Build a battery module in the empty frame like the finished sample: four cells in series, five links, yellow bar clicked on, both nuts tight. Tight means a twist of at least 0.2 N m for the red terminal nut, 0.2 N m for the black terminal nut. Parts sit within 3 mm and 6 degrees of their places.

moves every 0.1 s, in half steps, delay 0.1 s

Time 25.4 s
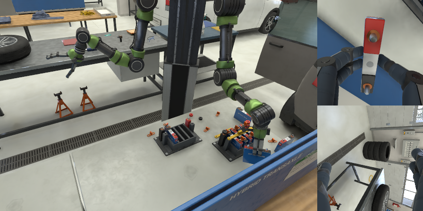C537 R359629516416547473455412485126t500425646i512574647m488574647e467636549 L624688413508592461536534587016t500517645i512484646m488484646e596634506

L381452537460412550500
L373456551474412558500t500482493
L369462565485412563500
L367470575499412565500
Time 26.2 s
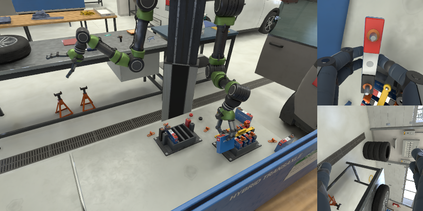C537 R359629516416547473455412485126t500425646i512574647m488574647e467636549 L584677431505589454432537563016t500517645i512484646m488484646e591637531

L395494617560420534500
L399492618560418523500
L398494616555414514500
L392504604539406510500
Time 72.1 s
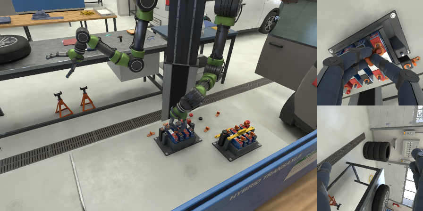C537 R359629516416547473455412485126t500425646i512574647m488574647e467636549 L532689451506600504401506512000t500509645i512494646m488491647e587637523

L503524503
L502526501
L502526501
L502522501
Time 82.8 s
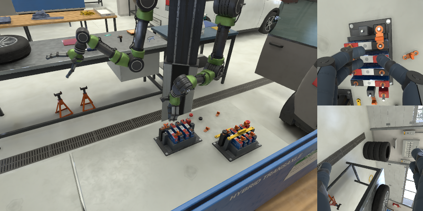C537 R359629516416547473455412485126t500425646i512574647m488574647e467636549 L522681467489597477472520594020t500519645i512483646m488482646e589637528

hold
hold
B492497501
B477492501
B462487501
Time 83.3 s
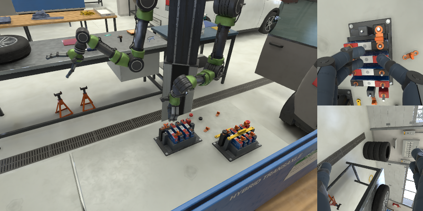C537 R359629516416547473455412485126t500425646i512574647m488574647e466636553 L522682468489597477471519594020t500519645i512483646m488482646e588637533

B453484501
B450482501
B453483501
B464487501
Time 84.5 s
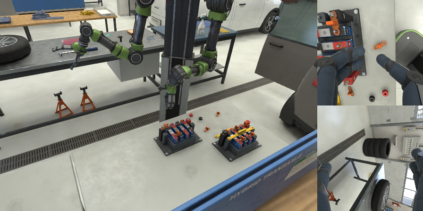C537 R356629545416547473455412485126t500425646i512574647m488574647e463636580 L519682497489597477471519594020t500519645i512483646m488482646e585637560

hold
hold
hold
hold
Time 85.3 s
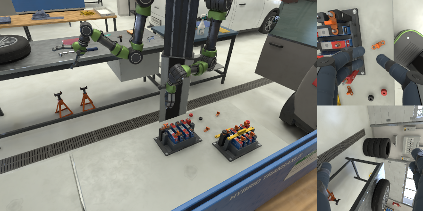C537 R356629546416547473455412485126t500425646i512574647m488574647e463636580 L519681498489597477471519594020t500519645i512483646m488482646e585637559

R503498499 L501572498514500488500
L501604498518498484500
L500626500523498481500
L501630503523498481500
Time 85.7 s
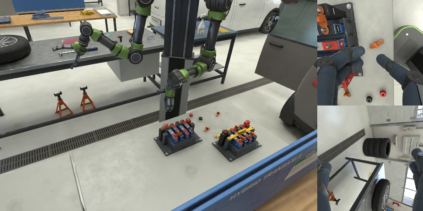C537 R356629545416547473455412485126t500425646i512574647m488574647e463636580 L519693498496599484472514595020t500519645i512483646m488482646e581637555

L501610503520500484500
L501582503514500488500
L502548501508500492500
hold
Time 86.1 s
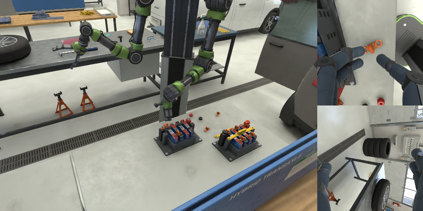C537 R355629545416547473455412485126t500425646i512574647m488574647e463636580 L519710498504600494472507596020t500519645i512483646m488482646e576635548

hold
hold
hold
L502514501
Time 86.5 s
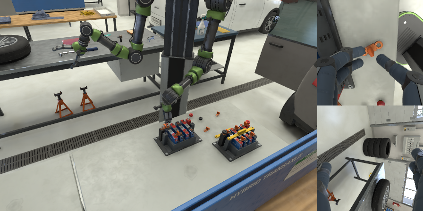C537 R356629545416547473455412485126t500425646i512574647m488574647e463636580 L519712498506600495472506596020t500519645i512483646m488482646e575635548

L503528499502500501500
L503540499
L503542499
L502532501
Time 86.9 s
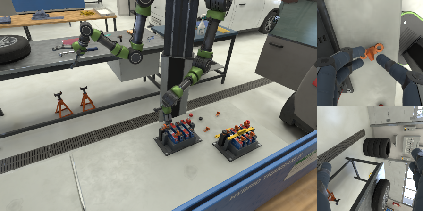C537 R356629545416547473455412485126t500425646i512574647m488574647e463636580 L519717497505600496472505596020t500519645i512483646m488482646e574635546

hold
hold
Lt500496500i500503500m500504500
Lt500495500i500504500m500505500
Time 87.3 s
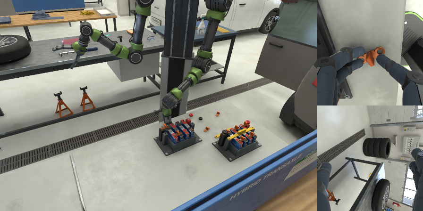C537 R356629545416547473455412485126t500425646i512574647m488574647e463636580 L519720498505600496472505596018t500518645i512484646m488483647e573635545

Lt500495500m500505500
Lt500495500i500504500m500505500
Lt500495500i500504500m500505500
Lt500495500i500504500m500505500
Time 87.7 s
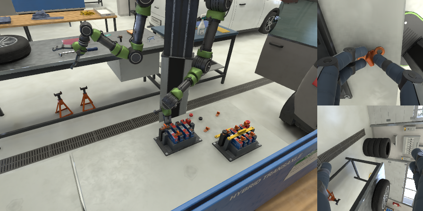C537 R356629545416547473455412485126t500425646i512574647m488574647e463636580 L519720498505600496472505596007t500512645i512488646m488489647e573635545

Lt500495500i500504500m500505500
Lt500499500i500504500m500501500
Li500504500
Lt500501499i500504500m500500499
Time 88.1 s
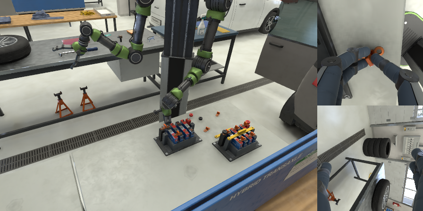C537 R356629545416547473455412485126t500425646i512574647m488574647e463636580 L519720498505600496472505596002t500510646i512493646m488490647e573635545

Lt500495498i500501499m500505498
Lt500494498i500501499
Li500500499
hold
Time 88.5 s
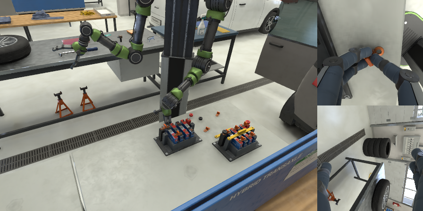C537 R356629545416547473455412485126t500425646i512574647m488574647e463636580 L519720498505600496472505596000t500508645i512495645m488490647e573635545

Lm500506498
hold
hold
L503482497500494500500
L506462492500486500500
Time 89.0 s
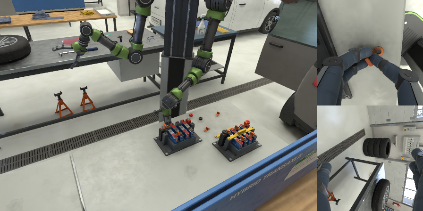C537 R356629545416547473455412485126t500425646i512574647m488574647e463636580 L519719497505600496472505596000t500508645i512495645m488490647e573635545

L513426479500470500500
L518396466499454502500
L525372456501438503500
L529364447502426501500
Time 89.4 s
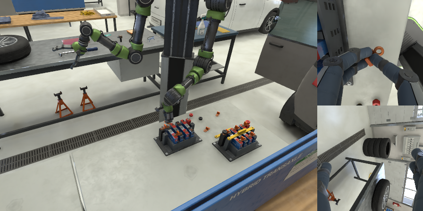C537 R356629545416547473455412485126t500425646i512574647m488574647e463636580 L521706493505600497452505588000t500508645i512495645m488490647e577636548

L534374438502414501500
L536394430503404499500
L539430427501398498500
L536462428501400498500
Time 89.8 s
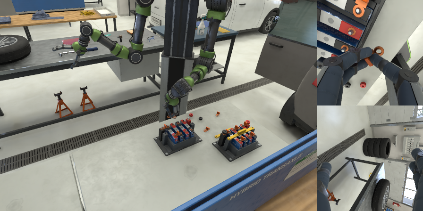C537 R356629545416547473455412485126t500425646i512574647m488574647e463636580 L526688482506600501416504554000t500508645i512495645m488490647e579636548

L531492441501416498500
L525506456501438498500
L515510474501462498500
hold
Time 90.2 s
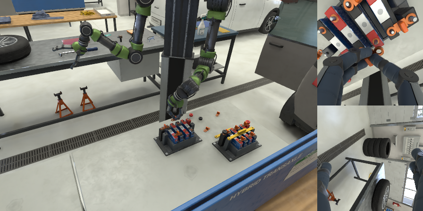C537 R356629545416547473455412485126t500425646i512574647m488574647e463636580 L530688474506600505402505518000t500508645i512495645m488490647e580636547

hold
hold
hold
L504502502496508500500
L506504502496514500500
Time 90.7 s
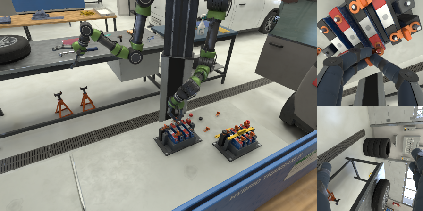C537 R356629545416547473455412485126t500425646i512574647m488574647e463636580 L530688474506600505401506515000t500508645i512495645m488490647e580636547

L506514502
L504522502498508499500
L504532502
L502532501
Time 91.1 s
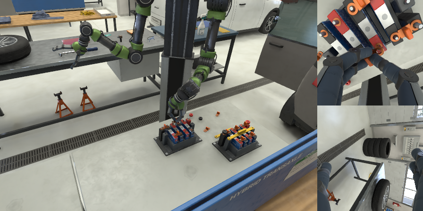C537 R356629545416547473455412485126t500425646i512574647m488574647e463636580 L531691474507600503402506521000t500508645i512495645m488490647e580636547

L502526501
hold
hold
hold
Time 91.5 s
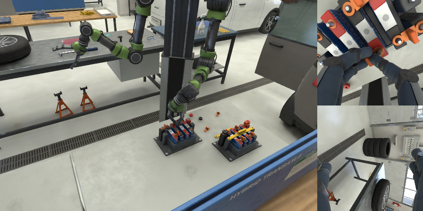C537 R356629545416547473455412485126t500425646i512574647m488574647e463636580 L531694474507600502402506521000t500508645i512495645m488490647e580636547

hold
L504498502t500498500m500503499
L504496502t500499500m500501500
Lt500501500i500498500m500498500
L504494502t500503499i500497500m500497500
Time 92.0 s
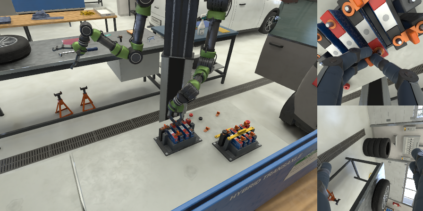C537 R356629545416547473455412485126t500425646i512574647m488574647e463636580 L531694473507600502402506521000t500509646i512495645m488490647e580636547

L502486501t500504499i500495500m500496499
L504476502t500509500i500491501m500492500
L514468502500498500500i500492501m500495500
L532464500500496500500i500493501
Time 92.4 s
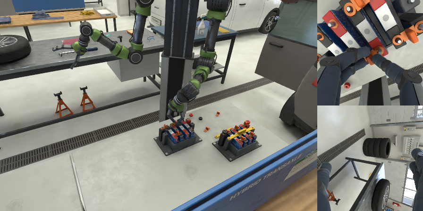C537 R356629545416547473455412485126t500425646i512574647m488574647e463636580 L531692473507600502402506521012t500515645i512488646m488484647e581636547

L568466498500492500500t500502500
L605470498500488500500
L634484502500486500500
L648498508500484500500
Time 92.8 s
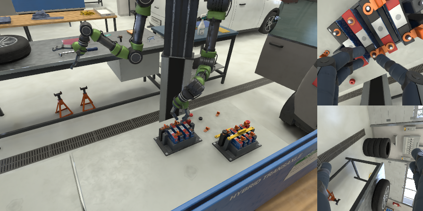C537 R355629545416547473455412485126t500425646i512574647m488574647e463636580 L541687473507600502402506516019t500519645i512483646m488483647e584636551

L655512519500482500500
L655520528500480500500
L652526540500480500500
L648532551500480500500
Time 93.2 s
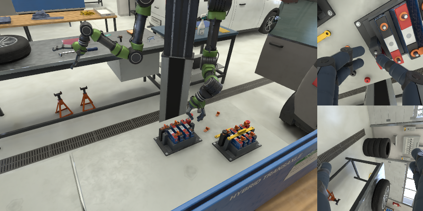C537 R356629545416547473455412485126t500425646i512574647m488574647e463636580 L565689476505600503400505507019t500519645i512483646m488483647e587637560

L641536561501480498500
L637538572501478498500
L630538582499478497500
L623540595499478497500
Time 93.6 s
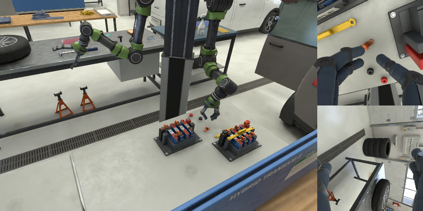C537 R356629545416547473455412485126t500425646i512574647m488574647e463636580 L588694485505600504400505495019t500519645i512483646m488483647e586637570

L612540605501478498500
L602542614501476498500
L590544622501476498500
L578546630501474498500
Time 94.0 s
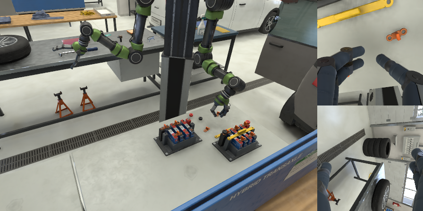C537 R356629545416547473455412485126t500425646i512574647m488574647e463636580 L605700501504600504402505483019t500519645i512483646m488483647e578635578

L560550636501474498500
L544552633501474498500
L527548611503480499500
L514542580503486499500
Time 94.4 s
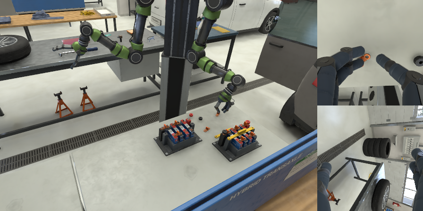C537 R356629545416547473455412485126t500425646i512574647m488574647e463636580 L615708522503600504405504469019t500519645i512483646m488483647e565633580

L507528546503492499500
L503516523
hold
hold
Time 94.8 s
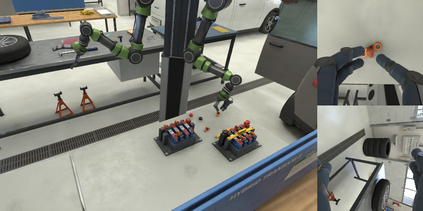C537 R356629545416547473455412485126t500425646i512574647m488574647e463636580 L616712529503600505407505465019t500519645i512483646m488483647e562632579

hold
hold
L501514503
L501528503
L501540503
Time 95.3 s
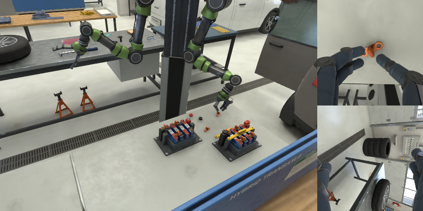C537 R356629545416547473455412485126t500425646i512574647m488574647e463636580 L616713530503600506407505465019t500519645i512483646m488483647e562632579

L501542503
L502530501
L502518501499498497500
hold
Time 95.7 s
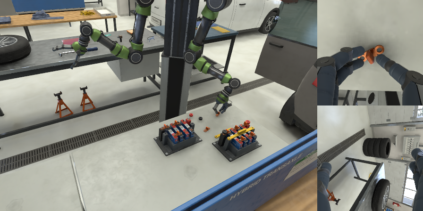C537 R356629545416547473455412485126t500425646i512574647m488574647e463636580 L616719530503600506407505464019t500519645i512483646m488483647e563633578

Lt500496500i500504500m500505500
L502500501500500500500t500495500m500506500
Lt500495500i500505500
Lt500495500i500505500m500506499
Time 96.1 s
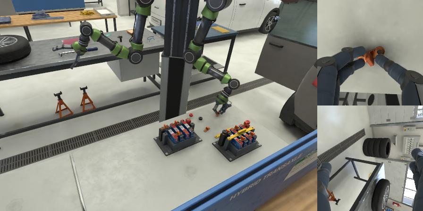C537 R356629545416547473455412485126t500425646i512574647m488574647e463636580 L615720530504600506407506464012t500515645i512486646m488487647e563633579

Lt500495500i500505500m500506499
Lt500495500i500505500m500506500
Lt500495500i500505500m500502500
Lt500501500i500505500m500499500
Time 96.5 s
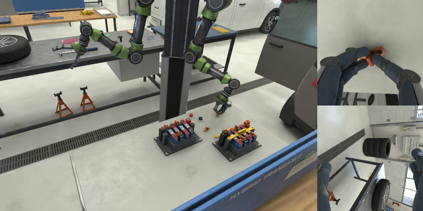C537 R356629545416547473455412485126t500425646i512574647m488574647e463636580 L616720530504600506407506464002t500511646i512491647m488491647e563633579

Lt500498499i500501500m500503499
Lt500495498i500501499m500507498
Lm500506498
Li500501499m500506498
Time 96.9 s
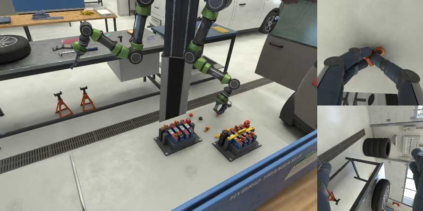C537 R356629545416547473455412485126t500425646i512574647m488574647e463636580 L616720530504600506407506464000t500509646i512494646m488491647e563633579

hold
hold
L499484491500502500500
L495466476500506500500
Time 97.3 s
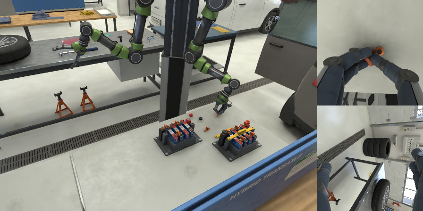C537 R356629545416547473455412485126t500425646i512574647m488574647e463636580 L616720530504600506407506464000t500509646i512495646m488491647e563633579

L487440447500512500500
L475422420499518502500
L459418396499522502500
L440422384501524503500
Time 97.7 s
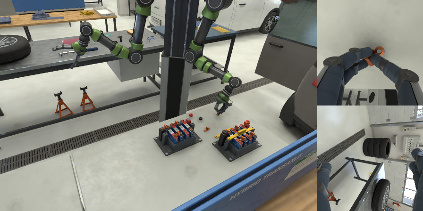C537 R356629545416547473455412485126t500425646i512574647m488574647e463636580 L613711521505600506405506470000t500509646i512495646m488491647e569633582

L422430381501526503500
L405434385501526503500
L390438394499526502500
L380440404498526504500
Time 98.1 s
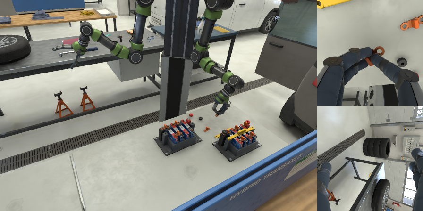C537 R356629545416547473455412485126t500425646i512574647m488574647e463636580 L601699502505600506402506484000t500509646i512495646m488491647e580635579

L370442418498524504500
L362444430500524504500
L355450442501522503500
L351456453501522503500
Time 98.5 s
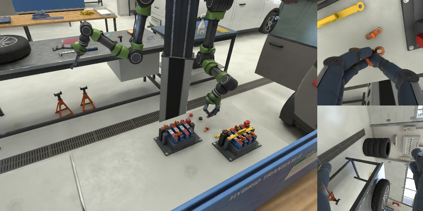C537 R356629545416547473455412485126t500425646i512574647m488574647e463636580 L581690489505600505400506497000t500509646i512495646m488491647e587637571

L347472467499522502500
L351488479498520504500
L374504491498516504500
L406512498501512503500
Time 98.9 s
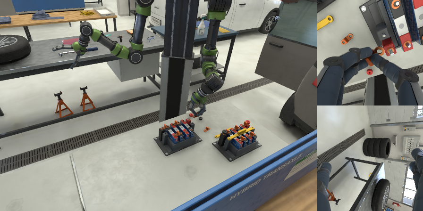C537 R356629545416547473455412485126t500425646i512574647m488574647e463636580 L557686483506600505401506509000t500509646i512495646m488491647e588637563

L445512501
hold
hold
L499500502499500502500
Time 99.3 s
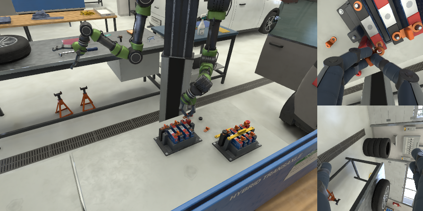C537 R356629545416547473455412485126t500425646i512574647m488574647e463636580 L548688483506600505401505513000t500509646i512495646m488491647e587637560

hold
hold
Lm500507497
hold
L502504501498500499500
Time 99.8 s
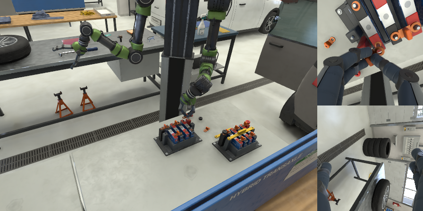C537 R356629545416547473455412485126t500425646i512574647m488574647e463636580 L547688483505600505401504513000t500509646i512495646m488491647e587637560

L504514502496502498500
L504524502
L504530502
L504528502498500499500
